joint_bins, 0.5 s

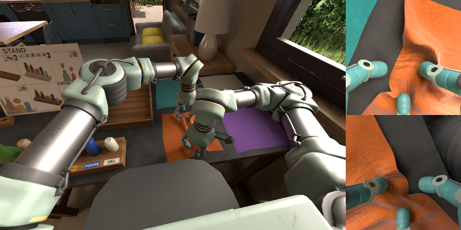R joints 79 39 -80 141 -136 123 120, 318 -148 15, 0 0 -100, -49 87 0, 43, tips 0 -30 147, 26 15 146, -25 15 146. L joints 96 -14 -105 59 -105 95 -79, 509 -148 15, 0 0 -100, -51 -86 0, 44, tips 0 30 147, 26 -15 146, -26 -15 146. Torso joints 243. Base. Head -10 48. Camera 104 -16 477, 65 -11 -75, -17 -98 0

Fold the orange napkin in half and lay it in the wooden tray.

128 129 128 128 128 128 127 37 128 138 128 120 123 128 136 123 128 128 128 128 127 128 128 127 38 128 117 128 120 132 128 136 133 128 128 128 128 128 128 128
